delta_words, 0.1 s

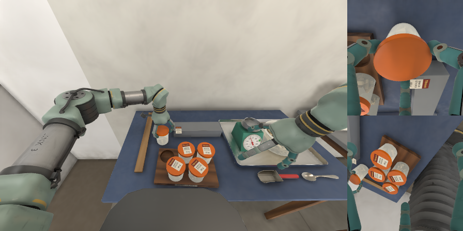R 290 346 229, -22 95 21, -13 18 -97, 142, tips 0 -83 146, 71 41 147, -71 41 146. L -67 496 453, 0 100 2, -50 -1 87, 74, tips 0 45 146, 40 -22 146, -38 -22 146. Base. Head 0 40. Camera 1368, 0 65 76, 100 0 0

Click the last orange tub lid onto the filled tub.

R right 0t500500500i500500500m500500500 L left 1 down 4 near 1 tipaway 0 close 15t500487498i484509497m515508497 B500500500 E500500
